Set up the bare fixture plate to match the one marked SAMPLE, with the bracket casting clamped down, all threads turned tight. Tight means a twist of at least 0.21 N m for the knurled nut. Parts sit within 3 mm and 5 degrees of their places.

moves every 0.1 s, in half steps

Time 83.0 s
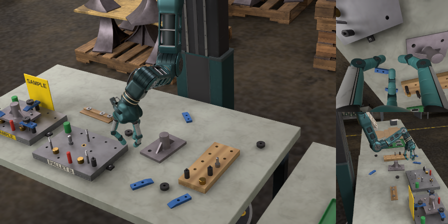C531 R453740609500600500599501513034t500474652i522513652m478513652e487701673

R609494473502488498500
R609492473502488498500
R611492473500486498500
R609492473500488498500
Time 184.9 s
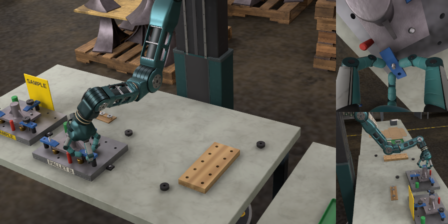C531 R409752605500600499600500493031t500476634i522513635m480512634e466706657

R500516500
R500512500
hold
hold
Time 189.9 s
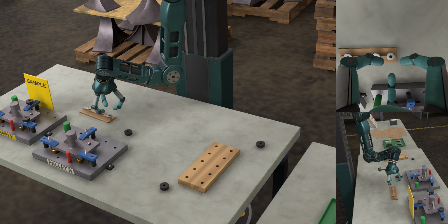C531 R420756688500600500537500407038t500473637i524514637m476514636e486718691

R503546512i496498500m504498500
R501546506t500501499i498499499m502499499
R500538500t500500499i499500500m501499500
R500526500i497498499m502499499
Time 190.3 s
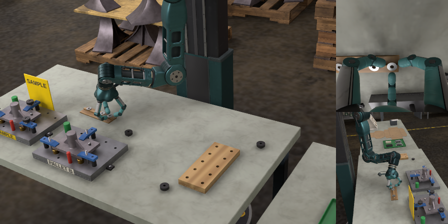C531 R420764689500600500537500407032t500476636i521512636m478513636e489718692

Rt500502499i495497498m505497498
R500504500t500500501i501500501m500500501
Ri502501501
hold
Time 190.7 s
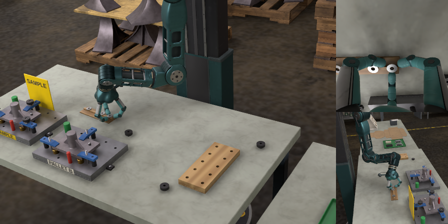C531 R420765689500600500537500407031t500476637i520512637m479512637e489718692

Rt500502500i497499500m502499500
Rt500505500i496497500m504497500
Rt500505500
Rt500504500i496497500m504498500
Rt500504500i496498500m504497500
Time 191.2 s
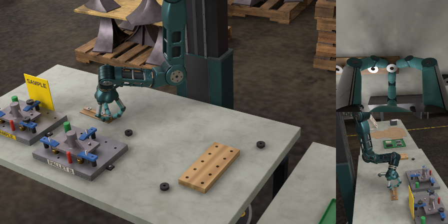C531 R420765689500600500537500407021t500481637i516509637m483510637e489718692

Rm504498500
Rt500500499i499499499m501499499
Rt500501498i496498497m503498497
R500496500t500503497i494497495m505497495
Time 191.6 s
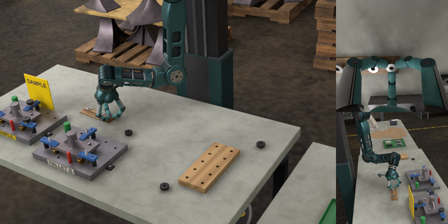C531 R420765689500600500537500407018t500481636i514508636m485509636e489718692

R500480498t500503498i495497497m505497497
R494460491t500504498
R478448476
R464448459500498500500
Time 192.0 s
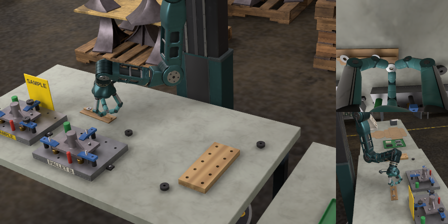C531 R418757686500600500537500407017t500482636i514508636m485509636e486718691

R447452440500496500500
R439458428500494498500
R431462421500494498500
R430464419500494500500
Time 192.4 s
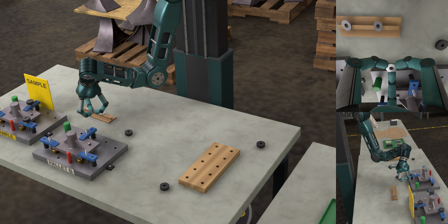C531 R405748672501600501541500409017t500482636i514508636m485509636e470715683

R428462418500494500500
R430462417498494500500
R430462417498494500500
R428464418498494502500
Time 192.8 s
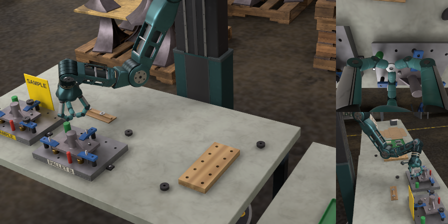C531 R390741655501600500544500410017t500482636i514508636m485509636e454706671

R428464418500494502500
R430466417500494500500
R433474421498494500500
R439488428
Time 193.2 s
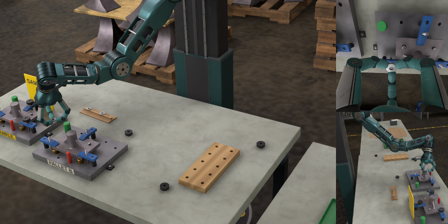C531 R376735638501600500548500412017t500482636i514508636m485509636e440691659

R458510452498496502500
R478524474
R494528491
R498520498
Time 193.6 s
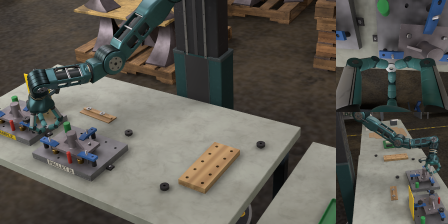C531 R371739633500600500549500413017t500482636i514508636m485509636e435683654

R500514502500500500500
R500508502
R500504500
Ri496496497m504496497
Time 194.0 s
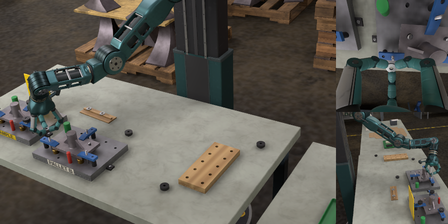C531 R371741633500600500549500413017t500482636i514508636m485509636e435683655

hold
hold
R503516497i496496497m504496497
R505530497i496496497m504496497
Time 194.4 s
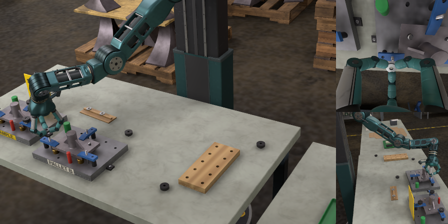C531 R372743633500600500549500413017t500482636i514508636m485508636e435683654

R505536497i496496497m504496497
R502532498i496496497m504496497
R500528500i496496497m504496497
R500524500i496496498m504496498
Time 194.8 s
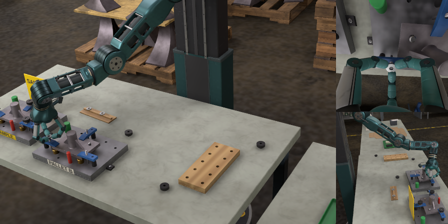C531 R372749633500600500549500413017t500482636i514508636m485508636e435683654

R500520500i496496498m504496498
R500514500i496496498m504496498
Ri496496497m504496497
Ri496496497m504496497
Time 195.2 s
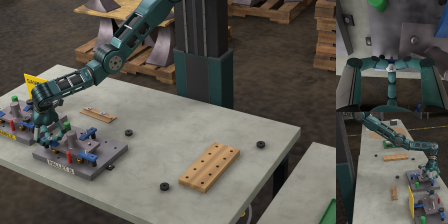C531 R372751633500600500549500413017t500482636i514508636m485508636e434682654

Ri496496497m504496497
Ri496496497m504496497
Rt500503499i497497498m503497498
Rt500501499i499499499m501499499
Rt500499500i501500500m499500500
Rt500498500i501501500m499501500
Rt500498500i502501500m498501500
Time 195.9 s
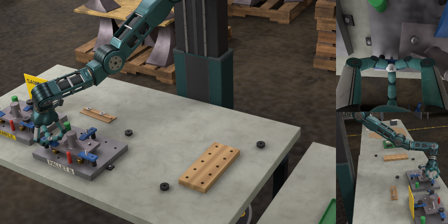C531 R372751633500600500549500413020t500481636i515509636m484509636e434682654

Rt500497500i502501500m498501500
Rt500494500i506504500m494503500
Rt500492500i508505500m494503500
Rt500492501
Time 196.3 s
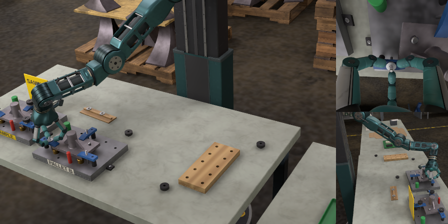C531 R372751633500600500549500413030t500475636i520511636m480512636e434682654

Ri503502500
hold
hold
R500498500t500499501
R500480500t500500501
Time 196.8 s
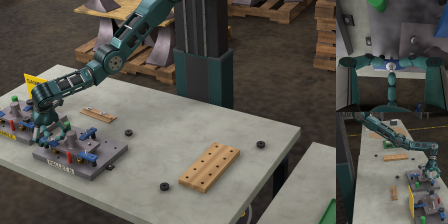C531 R372751633500600500549500413038t500470636i523513636m478513636e434682654

R501462504t500502500
R511452520500502500500t500504500
R526456541
R541472564500504500500t500502500
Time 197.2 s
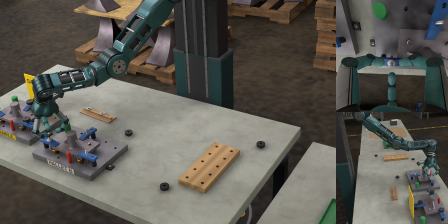C531 R374743637500600500548500412036t500474637i523513636m478513636e438689657

R551488581500504500500
R557500590500506498500
R558506592502506498500
R558508593502506498500
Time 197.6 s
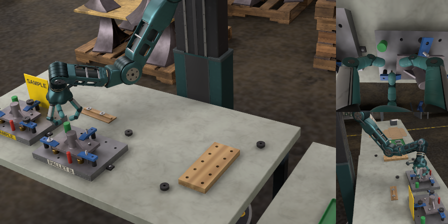C531 R385742654500600500545500411035t500474637i523513636m478513636e449702669

R558508593502506500500
R558506593500506500500
R558506592500506500500
R558508592502506498500
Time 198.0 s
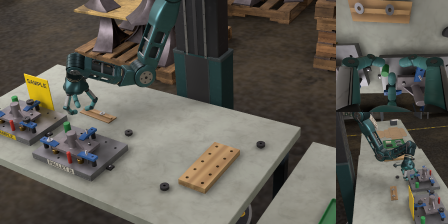C531 R397743673499600499541500409035t500474637i523513636m478513636e461711680

R558510592502506498500
R555514588502506500500
R549520581502506500500
R538530559
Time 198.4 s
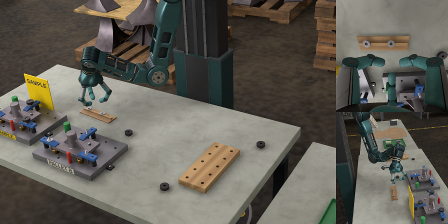C531 R409746691500600500537500407035t500474637i523513636m478513636e473716688

R523536538
R512534518
R503526505
R500516500
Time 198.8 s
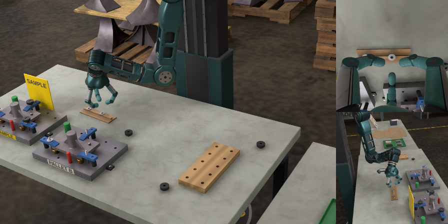C531 R412752696500600500537500407035t500474637i523513636m478513636e479717691

R500510500
R500504500
hold
hold
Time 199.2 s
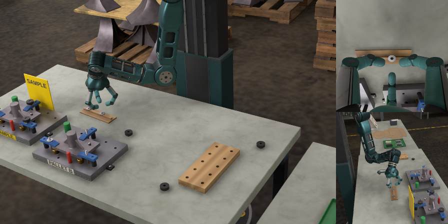C531 R412753696500600500537500407035t500474637i523513636m478513636e480718691

R498518498m501499499
R498536498t500503498i497498498m504498498
R500546500t500500499i499500500m501500500
R500544500t500502499i497498499m503498499
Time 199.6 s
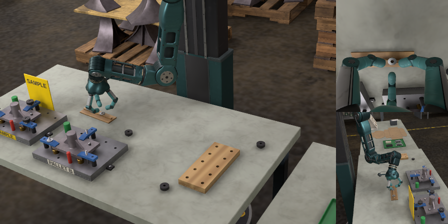C531 R412759696500600501537500407031t500476636i521512635m480512635e481718691

R500536500t500500501i500500501m499500501
R500524500t500501500i499499500m501499500
R500512500t500500501i501500501m499501501
hold
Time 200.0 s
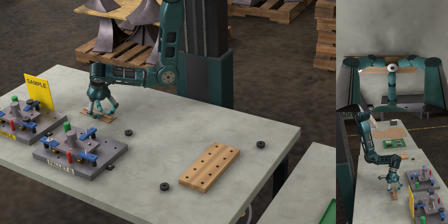C531 R412765696500600500537500407031t500476636i521512636m480511636e482718691

hold
hold
Rt500505500i496498500m504498500
Ri492495500
Rt500505500i496498500m504498500
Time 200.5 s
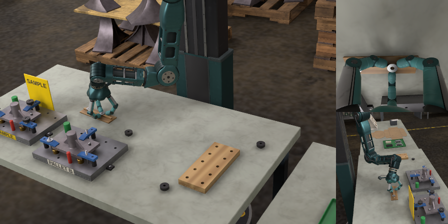C531 R412765696500600500537500407023t500480637i517510636m482510636e482718691

Rt500504500i496498500m504498500
Rt500503500i497498500m504498500
Rt500499500i499500500m501500500
Rt500500498i498499498m502499498
Rt500503497i495497496m505497496
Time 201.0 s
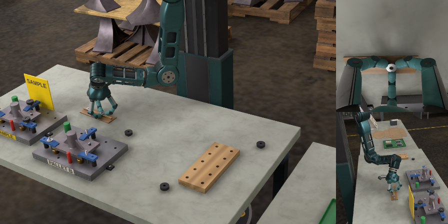C531 R412765696500600500537500407020t500481637i515509636m484509637e482718691

R500490498
R501470496i496497498
R499454480500496500500
R498448455500490500500
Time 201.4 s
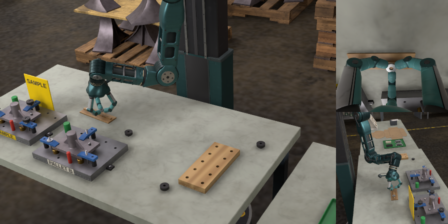C531 R412760694500600500538500407018t500482636i514508635m485509635e481718691

R499452431500482500500
R498460410500476500500
R499466396500474498500
R498468392500474498500
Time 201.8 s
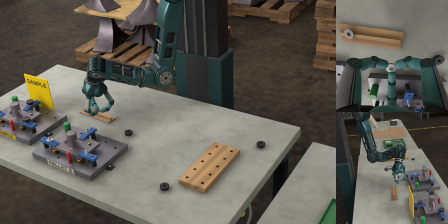C531 R411751677500600501551501414018t500482636i514508636m485509635e477717686

R498468390498472500500
R497468388498472500500
R497468388498472498500
R498468390498472498500
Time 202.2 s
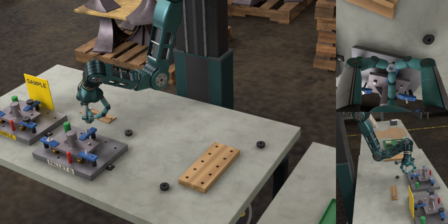C531 R410744654500600501567501426018t500482636i514508636m485509635e471714677

R498470390498472498500
R500470389500472500500
R500468389500472500500
R497468388498472500500
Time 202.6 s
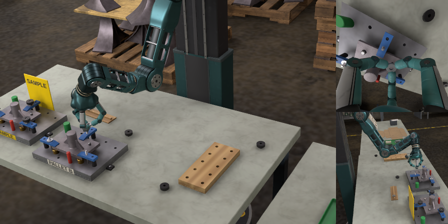C531 R410738631500600501581501441018t500482636i514508636m485509635e465709664

R498474392498472500500i497497498m503497498
R497486398498474500500i497497498m503496498
R498502418498480500500i497497498m503496498
R499520449498488500500i497497498m503496498
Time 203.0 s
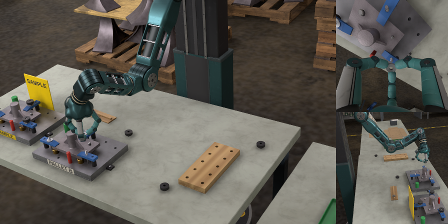C531 R409735611500600501590501456018t500482636i514508636m485509636e462702652

R501528477498494500500i497497498m503496498
R501524494i497497498m503496498
R500514500i497496498m503496498
R498508502i497496498m503496498
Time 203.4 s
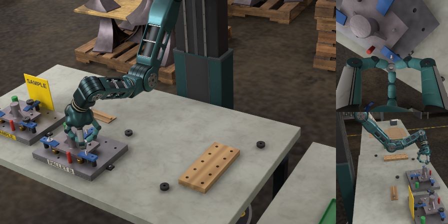C531 R409740608500600500591500459018t500482636i514508636m485509636e462701651

R498506502i497496498m503496498
Ri497496498m503496498
R500502500i497496498m503496498
Ri497496498m503496498
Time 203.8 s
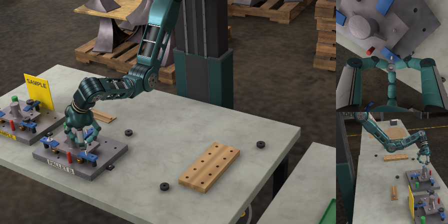C531 R409741608500600500591500458018t500482636i514508636m485509636e463702652

Ri497496497m503496497
Ri497496497m503496497
Ri497496497m503496497
R502508500i497496498m503496498
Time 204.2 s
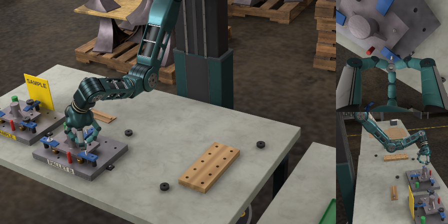C531 R409741608500600500591500458017t500482636i514508635m485509635e463702652

R504522499i497496498m503496498
R504532499i497496498m503496498
R502532500i497496498m503496498
R500530500i497496498m503496498
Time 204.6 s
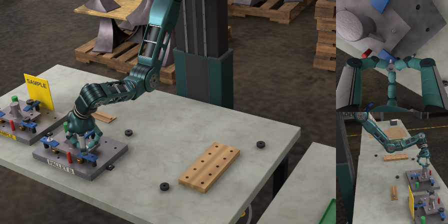C531 R410746608500600500591500458017t500482636i514508636m485509636e463703653

R500526500i497496498m503496498
R500522500i497496497m503496497
R500516500i497496497m503496497
R500510500i497496497m503496497
